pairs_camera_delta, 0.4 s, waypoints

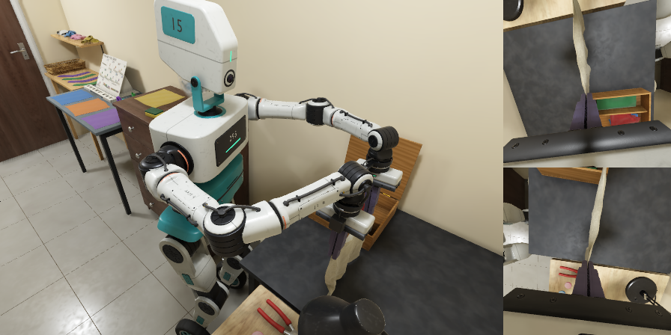R 226 234 780, -1 82 58, 74 39 -55, 2. L 376 140 911, 7 84 53, -74 -32 60, 2. Base. Camera 883, 0 -82 -58

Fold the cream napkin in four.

R: position x=-19 y=-1 z=+21 grip=-2 | L: position x=-19 y=+0 z=+22 rotation rx=+1.2 ry=-0.5 rz=+1.6 grip=-2 | base forward=+0 left=+0 turn_left=+0.0
